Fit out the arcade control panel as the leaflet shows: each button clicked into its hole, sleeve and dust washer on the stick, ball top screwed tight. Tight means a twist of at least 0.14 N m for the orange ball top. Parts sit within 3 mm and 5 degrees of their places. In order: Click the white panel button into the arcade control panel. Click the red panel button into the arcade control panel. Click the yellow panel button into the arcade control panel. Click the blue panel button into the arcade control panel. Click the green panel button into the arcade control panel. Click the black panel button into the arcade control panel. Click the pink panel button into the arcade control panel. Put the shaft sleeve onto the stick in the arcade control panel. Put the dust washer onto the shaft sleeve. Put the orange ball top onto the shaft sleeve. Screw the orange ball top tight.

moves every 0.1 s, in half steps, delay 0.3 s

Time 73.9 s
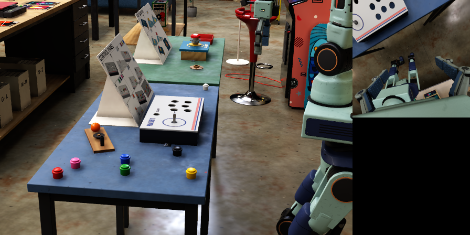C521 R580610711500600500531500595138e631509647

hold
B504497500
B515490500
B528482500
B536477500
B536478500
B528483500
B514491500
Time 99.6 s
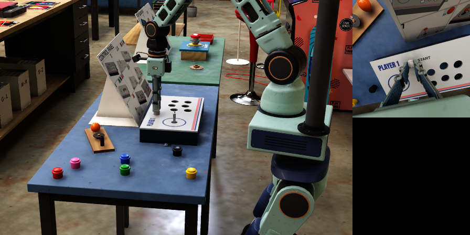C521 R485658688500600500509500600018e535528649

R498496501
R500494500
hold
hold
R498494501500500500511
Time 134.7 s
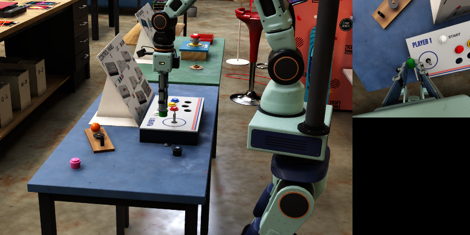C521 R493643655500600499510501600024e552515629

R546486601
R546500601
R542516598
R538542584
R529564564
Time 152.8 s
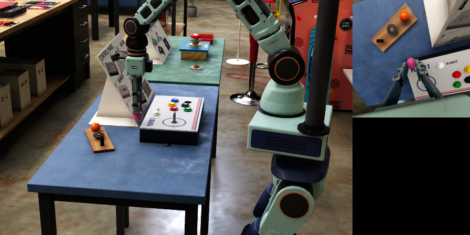C521 R471650666500600499509501600024e531527631

R561492585
R561492585
R561494583
R561496585
R561498583
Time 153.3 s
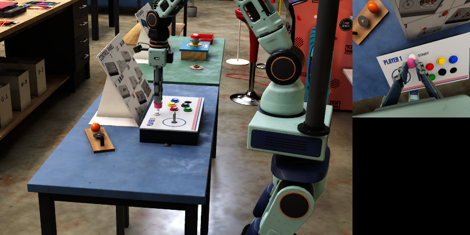C521 R488648689500600500509500600024e538524641

R559502584
R558510582
R556518576e501518542
R538524553e495516531
R519526527e494514521
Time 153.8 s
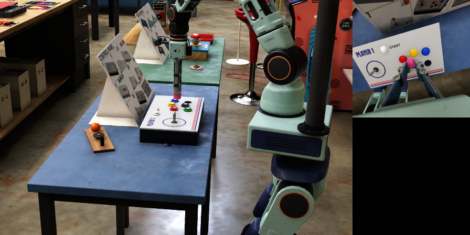C521 R505647712500600499509501600024e542526653

R508518510
hold
R500500500
hold
R500502500
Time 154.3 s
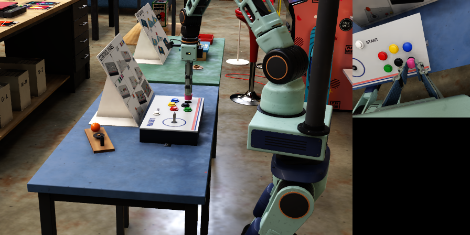C521 R514653724501600500509500600024e542530661

R500508500
R500514500
R498516501
R499516498
R499520498501500502500
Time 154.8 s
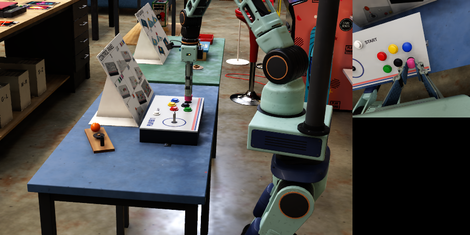C521 R514654724501600500509500600024e542530661

R500530500
R499532503
R500520500
R500506500
R498496501
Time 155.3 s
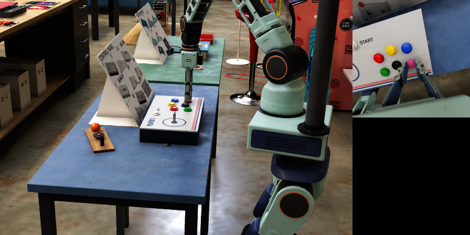C521 R514660724500600499509501600024e540532663

R500494500
hold
hold
R498494501500500500511
hold
R500494500
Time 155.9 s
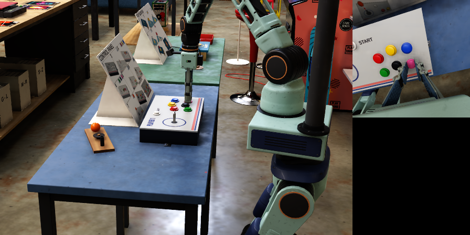C521 R514660724500600500509500600024e540532664

hold
R497492497
R491478490
R476470470
R454476443
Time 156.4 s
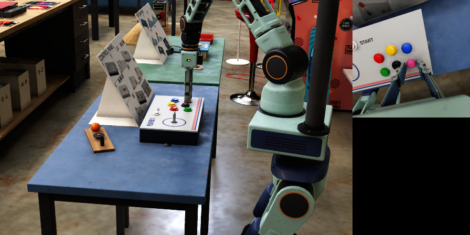C521 R514659724500600500509500600035e540532663

R435486424
R429494418
R432498419499500498503
R432500419
R428502416
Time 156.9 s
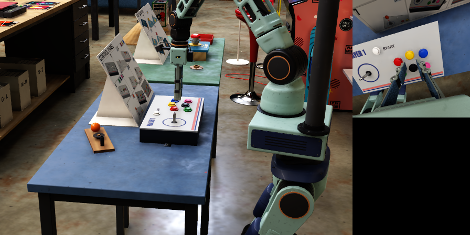C521 R502653711500600500509500600035e539528655

R431504417e473504456
R431504417
R428504416
R429504418
R432504419
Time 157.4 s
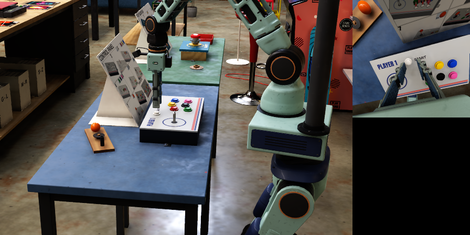C521 R483654688501600500509499600038e533528643

R431502417
R430504415
R431506417498500501503
R431508417
R432510419
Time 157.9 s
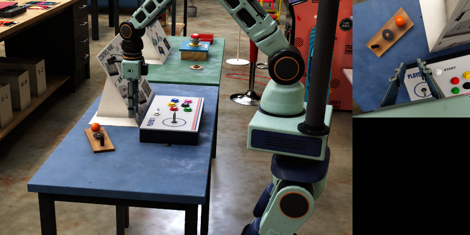C521 R464655666501600501509499600038e525532632

R435514422
R445520434e470536466
R462524455
R477520476
hold
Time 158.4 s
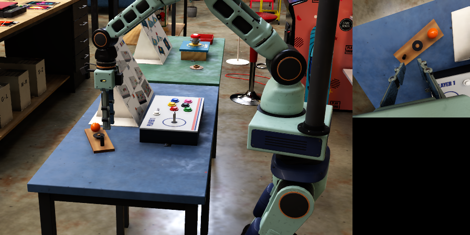C521 R445657644501600500509500600041e516540623

hold
R502500499
R500500500
R501504504500500500484
R505510509
